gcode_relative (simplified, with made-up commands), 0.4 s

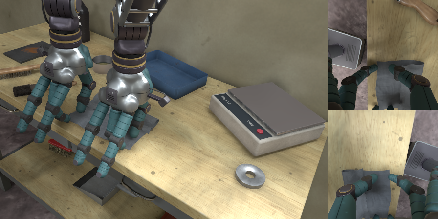R 683 63 28, 1 0 -100, -95 -30 -1, 35, tips 0 -34 231, 37 161 210, 0 30 234, -37 164 207. L 618 269 28, 1 1 -100, 95 30 1, 35, tips 0 33 231, 37 -164 207, 0 -30 234, -37 -164 206. Camera 271 -470 604, 59 57 -57, 74 -67 10

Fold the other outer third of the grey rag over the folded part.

T1 G91 G1 X0.5 Y0.5 Z0.5 A0.0 B0.0 C0.0 S31.4
T1 M100 (thumb) 0.0 -0.6 -0.2
T1 M100 (index) 0.0 -1.0 0.8
T1 M100 (middle) 0.0 -4.7 -0.1
T2 G91 G1 X0.3 Y-0.4 Z1.8 A0.0 B0.0 C0.0 S26.3
T2 M100 (thumb) 0.0 -5.5 -0.4
T2 M100 (middle) 0.0 5.5 0.0
